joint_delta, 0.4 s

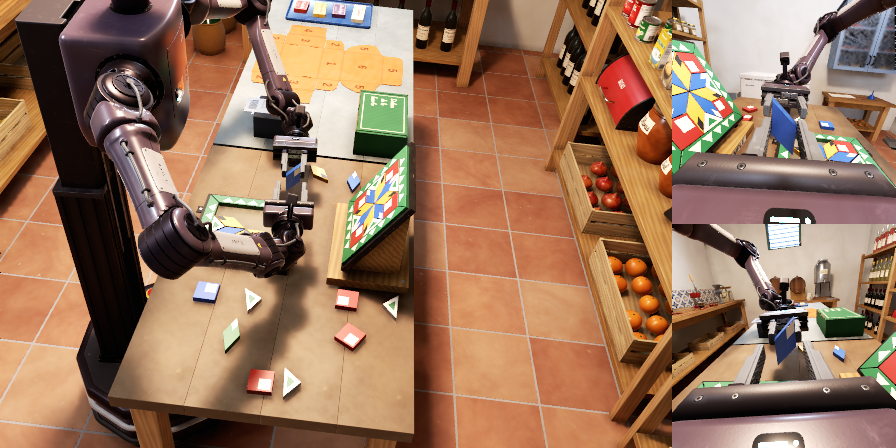R joints 63 61 -114 105 17 46 -126, 381 -45 142, 0 100 0, 100 0 0, 50. L joints 64 56 -117 104 20 43 -125, 382 19 139, 0 -100 0, -100 0 0, 33. Torso joints 750. Base. Camera 421 -1185 1073, 5 74 -67, 100 0 7

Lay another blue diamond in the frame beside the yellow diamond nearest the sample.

R480462509480512484501500 L500500500499500501501494 B500500500
